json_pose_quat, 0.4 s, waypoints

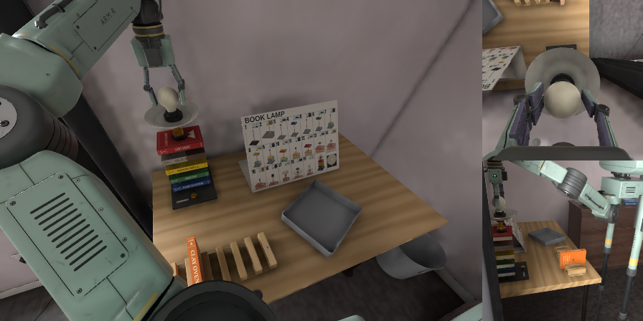R 781 -1 379, 0 0 -100, 11 99 0, 66. Base. Head -20 44. Camera 233 -28 622, 68 -24 -70, -33 -94 0
{"arm": {"position": [0.781, -0.001, 0.379], "rotation": [0.001, 0.057, 0.998, -0.001], "gripper": 0.066}, "base": [0.000, 0.000, 0.000], "head": [-0.340, 0.769]}

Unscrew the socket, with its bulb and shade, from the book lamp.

{"arm": {"position": [0.781, -0.001, 0.376], "rotation": [0.001, 0.057, 0.998, -0.002], "gripper": 0.049}, "head": [-0.340, 0.768]}
